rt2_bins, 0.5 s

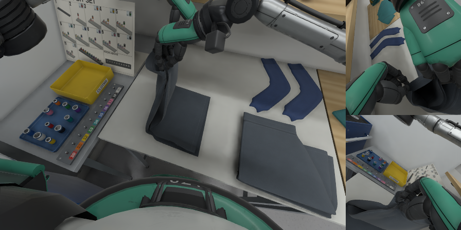R 425 77 1044, 4 23 -97, 20 95 23, 0, tips 13 44 122, 24 56 126, 3 59 127, -12 49 121, -28 50 109. L 547 60 1043, 0 24 -97, 3 97 24, 0, tips 20 -48 121, 23 -59 127, 4 -49 122, -12 -50 121, -28 -51 110. Base. Head 8 55. Camera 107 10 1319, 50 8 -87, 14 -99 -1

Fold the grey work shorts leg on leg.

0 122 89 114 137 126 129 255 128 128 128 128 128 128 128 128 128 128 128 128 128 128 128 123 91 114 137 128 128 255 128 128 128 128 128 128 128 128 128 128 128 128 128 128 128 128 128 128 128 128
